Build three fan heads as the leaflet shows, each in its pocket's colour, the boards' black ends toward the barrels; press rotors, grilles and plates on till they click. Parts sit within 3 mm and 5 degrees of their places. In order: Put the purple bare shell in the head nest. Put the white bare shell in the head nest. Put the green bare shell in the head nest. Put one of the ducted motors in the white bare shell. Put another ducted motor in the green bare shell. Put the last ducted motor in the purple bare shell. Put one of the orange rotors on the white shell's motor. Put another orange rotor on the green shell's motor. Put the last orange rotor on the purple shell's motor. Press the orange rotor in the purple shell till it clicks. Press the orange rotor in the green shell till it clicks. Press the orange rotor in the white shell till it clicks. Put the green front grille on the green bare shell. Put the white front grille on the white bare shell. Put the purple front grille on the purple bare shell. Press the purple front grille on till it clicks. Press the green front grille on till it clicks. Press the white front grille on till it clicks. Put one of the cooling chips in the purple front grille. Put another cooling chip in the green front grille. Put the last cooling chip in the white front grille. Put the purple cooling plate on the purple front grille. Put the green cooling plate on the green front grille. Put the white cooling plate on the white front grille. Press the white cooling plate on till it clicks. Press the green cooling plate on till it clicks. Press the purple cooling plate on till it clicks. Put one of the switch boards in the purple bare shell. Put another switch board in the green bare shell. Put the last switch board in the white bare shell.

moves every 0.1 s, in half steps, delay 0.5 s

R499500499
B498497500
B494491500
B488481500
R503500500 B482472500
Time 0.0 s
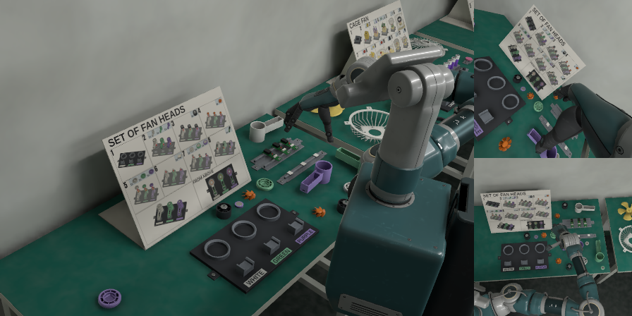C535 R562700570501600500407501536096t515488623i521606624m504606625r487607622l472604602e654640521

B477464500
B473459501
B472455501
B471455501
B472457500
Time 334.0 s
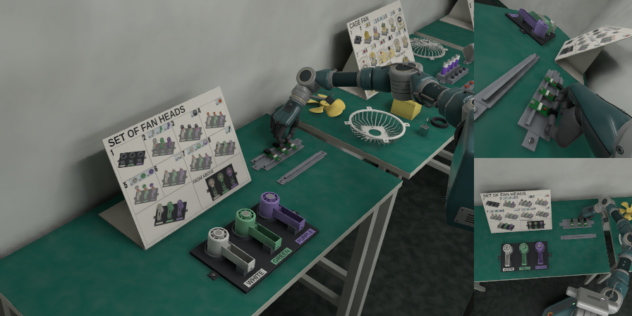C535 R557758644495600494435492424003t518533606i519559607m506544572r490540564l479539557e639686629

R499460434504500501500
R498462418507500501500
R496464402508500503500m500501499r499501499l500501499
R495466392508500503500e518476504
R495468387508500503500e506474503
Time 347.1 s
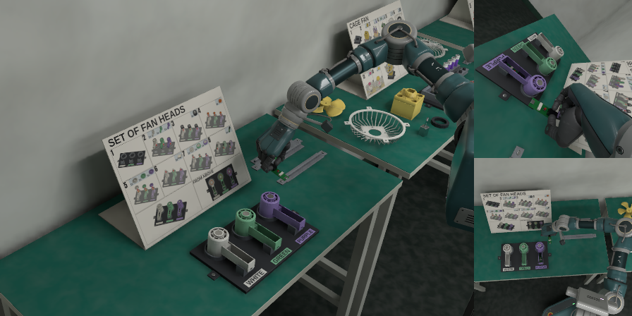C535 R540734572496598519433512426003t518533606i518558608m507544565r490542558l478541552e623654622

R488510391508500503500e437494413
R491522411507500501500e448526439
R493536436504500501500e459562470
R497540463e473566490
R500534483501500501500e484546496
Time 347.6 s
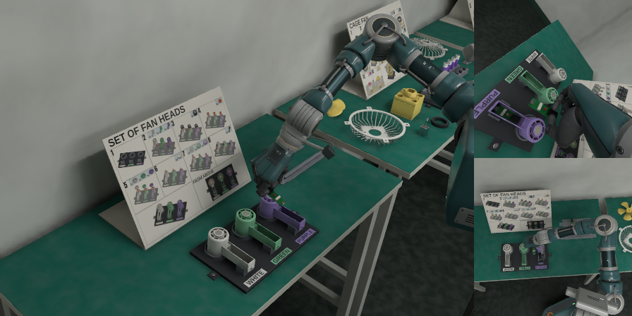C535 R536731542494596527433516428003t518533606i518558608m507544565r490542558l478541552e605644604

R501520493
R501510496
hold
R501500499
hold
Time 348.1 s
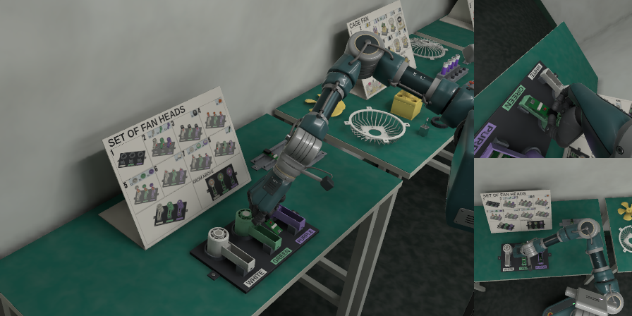C535 R533739525493595531433518428003t518533606i518558608m507544565r490542558l478541552e592651590

hold
R497502500500504500500
R493508504499506499500
R494512503
R497512500e499526507
R501508496e499528507
R500508497e500526508
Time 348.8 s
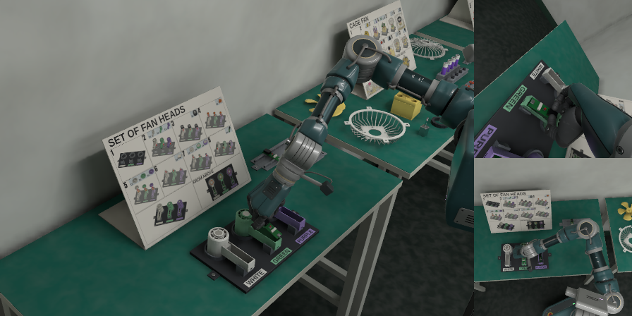C535 R533741524493595531433519428003t518533606i518558608m507544565r490542558l478541552e591654590

R500508497
R499508496499500501500
R501510496493498507500
R503512500486496511500
R506512503482494515500
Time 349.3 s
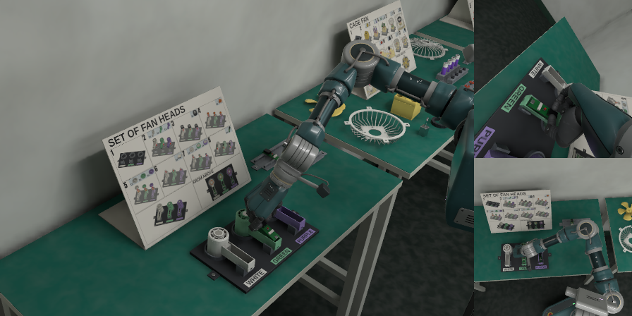C535 R532743525494595531431518430003t518533606i518558608m507544565r490542558l478541552e591658591

R506512503484494515500
R506510500490496510500
R503508497496498504500
hold
hold
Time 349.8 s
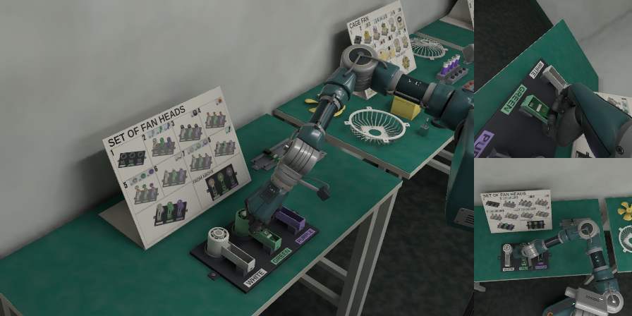C535 R532746524490596526432512428003t518533606i518558608m507544565r490542558l478541552e592662594

hold
hold
hold
hold
R501502499
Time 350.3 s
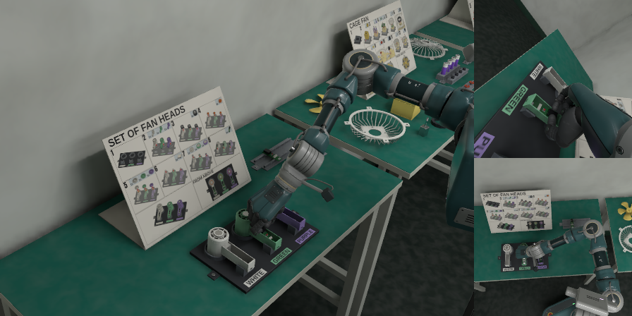C535 R532748525482597518433501425003t518533606i518558608m507544565r490542558l478541552e595667600

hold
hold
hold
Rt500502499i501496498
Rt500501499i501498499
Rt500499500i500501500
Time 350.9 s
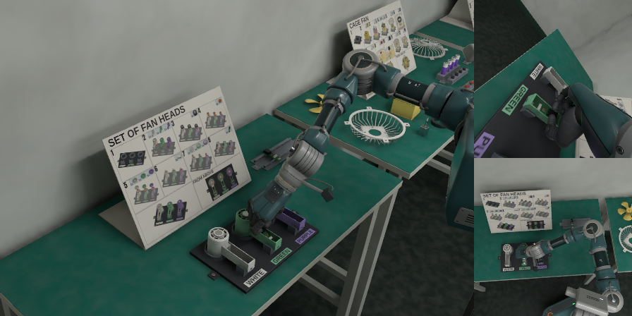C535 R532748525482597518433501425003t518533606i518558608m507544565r490542558l478541552e595667600

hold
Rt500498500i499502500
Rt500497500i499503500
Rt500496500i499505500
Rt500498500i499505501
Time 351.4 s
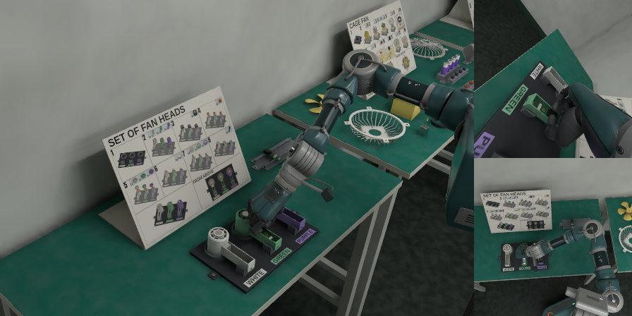C535 R532748525482597518433501425003t518533606i519558608m507544565r490542558l478541552e595668600

Ri499504501
R500494497
R501484499
R503472503i500502500m500500501r500500501l500500501
R503460511i500500499m500499505r500500503l500500503
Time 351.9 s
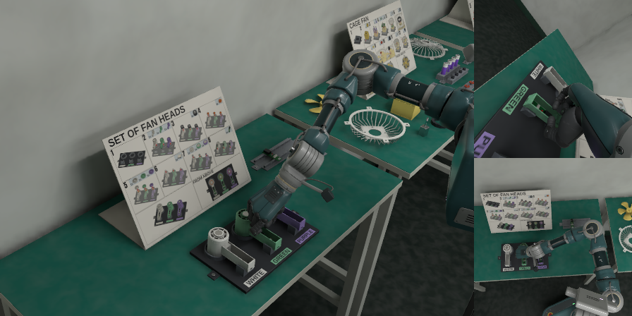C535 R532748525482597518433501425008t518530606i518561607m507544565r490542558l478541552e596668600

R504456530499500499500i500499500m500500506r500499504l500499503
R505458551497500497500m500500506r500500504l500500503e532460533
R505468574496500496500m500500504r500501503l500500502e545466545
R507478592496498496500m500500503r500500502e554476551
R509488603497498494500r500500502l500500502e561488555
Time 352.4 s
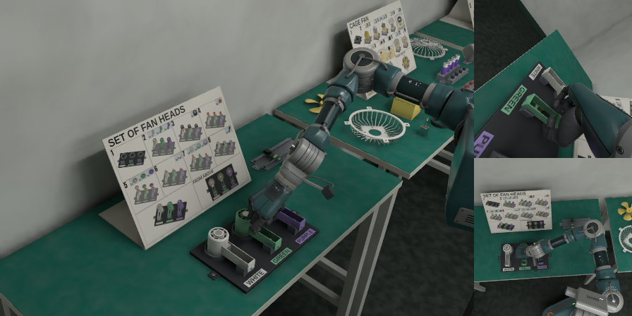C535 R533746525482597518433501425011t518529606i517565608m507544565r490542558l478541553e596666600

R509494609497500494500e561502553
R508498610494500494500r500499501l501500501e562516551
R508504610494500494500r500499501e562528548
R509506612494498494500l501499501e559534543
R511506610497498494500r500499501
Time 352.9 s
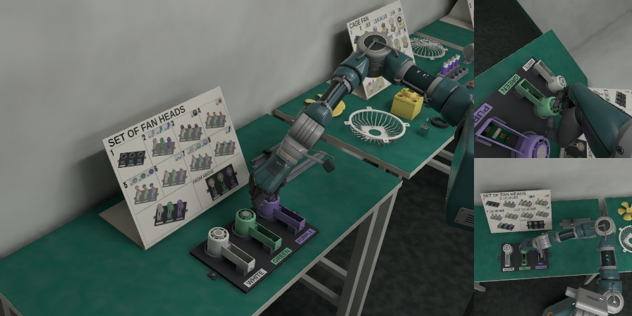C535 R534737538484598515433501425010t518529606i517565608m507543573r490542563l478541557e606657610

R511508610497498494500
R509510609496500496500
R508514610494500494500e534536517
R508514610494500494500e525528511
R508516610496498496500e516524507
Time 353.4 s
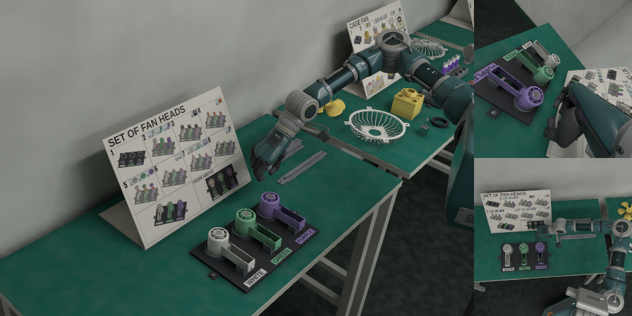C535 R536737569489599510434501425010t518529606i517565608m507544574r490541565l478540559e622661623

R509520609497498494500
R508524602497500494500
R508528591496500496500
R507534572
R505536554499500499500
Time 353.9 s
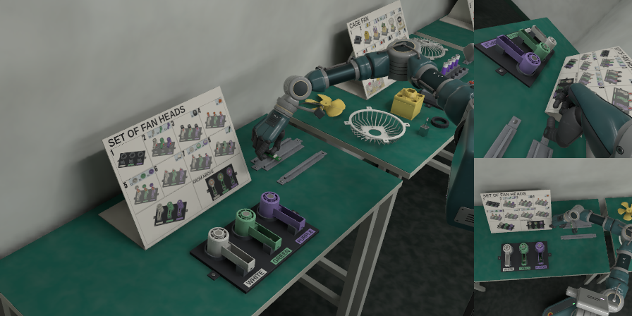C535 R539740598495600506434501425010t518529606i517565608m507544574r490540566l479540559e633670629

R504532530
R501526513501500499500
R501516501
hold
hold
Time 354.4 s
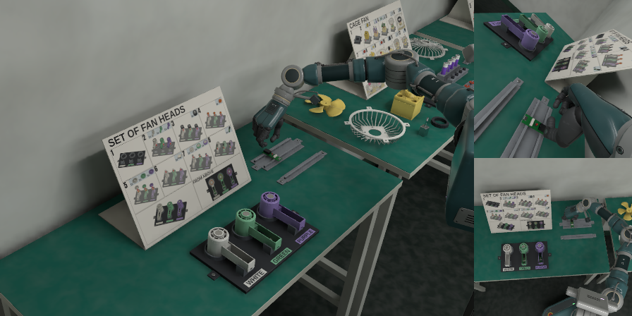C535 R541746621498600502435500424010t518529606i517565608m507544574r490540566l479540559e633677628

hold
hold
hold
hold
hold
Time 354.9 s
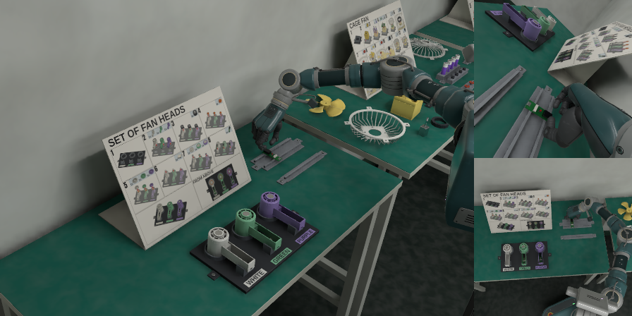C535 R542753627499600502435501424010t518529606i517565608m507544574r490540566l479540559e631681627

R503504494
R503510494500498497500e490498493
R504516496e487504493
R501518496
R503518497
R501512499
R501504499
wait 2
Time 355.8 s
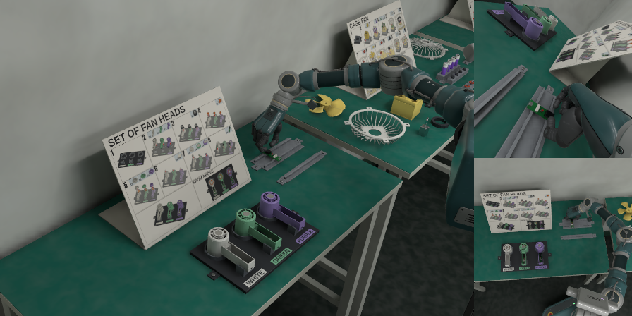C535 R542755627501600502436502424010t518529606i517565608m507544574r490540566l479540559e629681627

Rt500505500i501495500
hold
Ri501495500
Rt500502500i501495500
Rt500498499i500499499
Rt500500499i500497498m500500498r500500498l500500499
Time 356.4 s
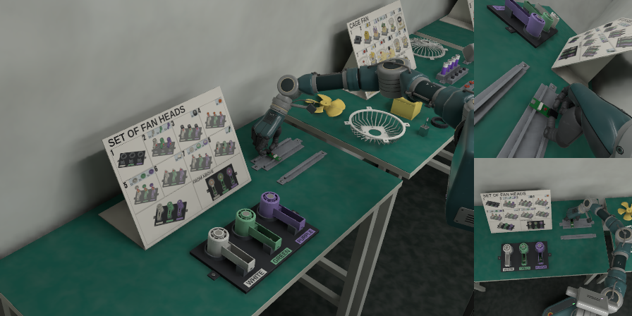C535 R542758627501600502436502424010t518529606i517565608m507544574r490540566l479540559e629683626

R503496497t500502498m500500497r500500497l501500497
R501488496t500504499i500497499m500500497r500500497
R501476493i500496499m500500497r500500497l501500498
R499466487t500503499m500500497r500500497l500500498
R497460475503502500500t500504498i501495498m500500497l500500498
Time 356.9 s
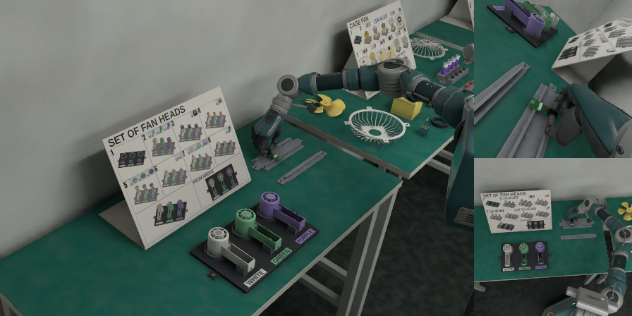C535 R542758627501600502436502424003t518533607i519559608m507544574r490540566l479540559e629683626

R493460456m500500497r500500497l500501498
R490462439504500501500e500470503
R488466425506500500500m500500497r500501498l500501498
R485468411507500501500
R483470398507500501500
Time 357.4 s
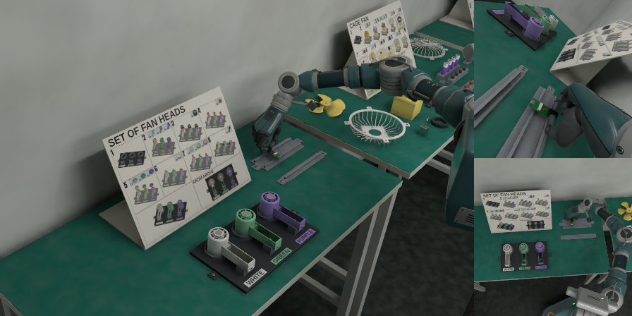C535 R542754626501600502436502424003t518533606i518558608m507544569r490540562l479540556e630681627

R481470390507502501500m500501500r500502499
R479472385507502501500e465464481
R478476384507500501500e455458474
R479476383508500503500
R479478383508500503500
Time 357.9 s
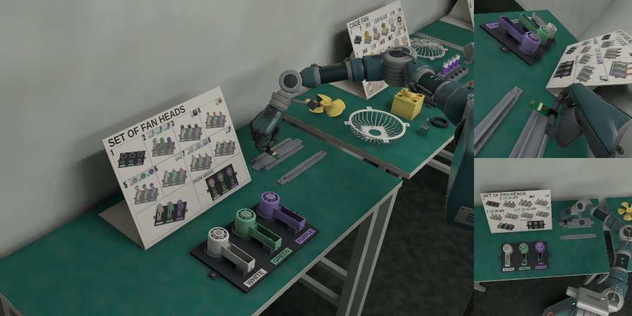C535 R539745611500600506435505424002t518533606i518558608m507544565r490541558l478541553e630673628

R481480384507502501500
R479480383506502503500e437464447
R479482383507502501500e435458437
R481484381508500503500e437460430
R481484381508500503500e437470425
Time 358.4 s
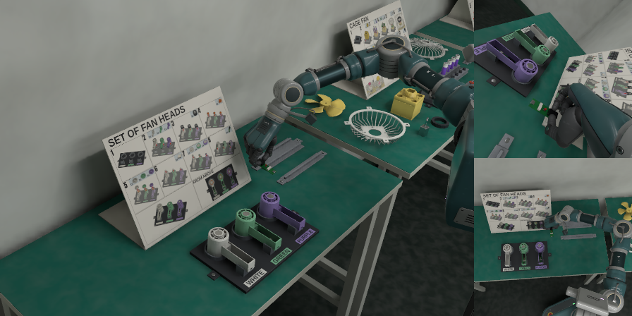C535 R532738583498599513434508425003t518534606i518558608m507545565r490542557l478541552e621664622

R479486383508500503500e440474419
R479488383508502503500e442480413
R479492383508502503500e445484405
R481496381506500503500e450490401
R481502387506500503500e455498401
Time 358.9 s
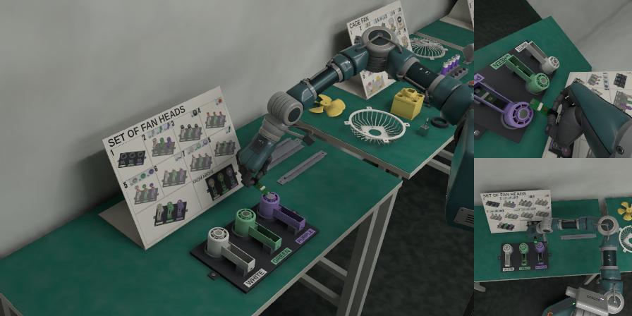C535 R526734554497598520433512427003t518534606i518558609m507545565r490542557l478541552e605654608

R482512394507502504500e459522411
R486524412506502503500e465550433
R490536436504500501500e472564455
R493538465e482560476
R497532483501500501500e490548490
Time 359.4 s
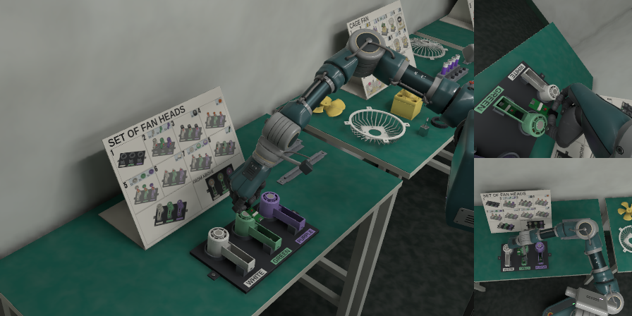C535 R520731524495596526432516428003t518534606i518558609m507545565r490542557l478541552e590648585

R501522496
hold
hold
R501500499
Rt500503499i501495497
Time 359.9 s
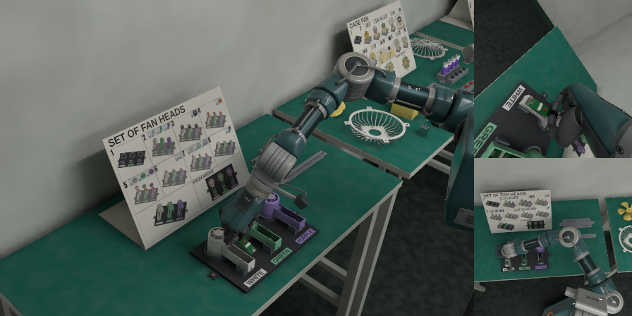C535 R516738505493595531432518429003t518534606i518558609m507545565r490542557l478541552e582658569

R499502501499502499500
R496504504497504497500e499520504
R494508506497504497500e499530507
R497512503e497530503
R500512500e499524501
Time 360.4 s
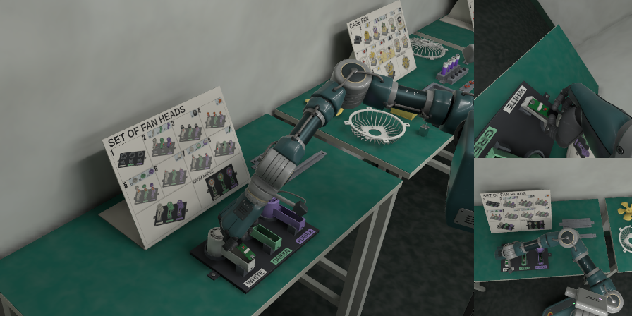C535 R516740504493595531432518429003t518534606i518558609m507545565r490542557l478541552e582661569

R500508497500500500500e500526503
R499506496e499524499
R500508497e499524499
R501510499497498503500
R503510500490496510500
